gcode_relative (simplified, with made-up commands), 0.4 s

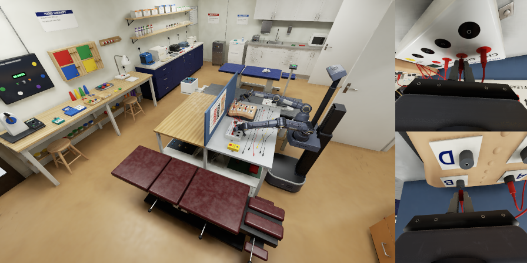R 863 -234 125, 70 0 -72, 0 100 0, 11. L 732 341 90, 54 -45 -71, 64 77 0, 11. Base. Camera 474 1802 1270, 34 -69 -64, -90 -43 -2

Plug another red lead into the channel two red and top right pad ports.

T1 G91 G1 X-0.1 Y-0.6 Z-5.4 A0.0 B0.0 C0.0 S0.0
T2 G91 G1 X-0.9 Y-0.6 Z-5.2 A0.0 B0.0 C0.0 S0.0
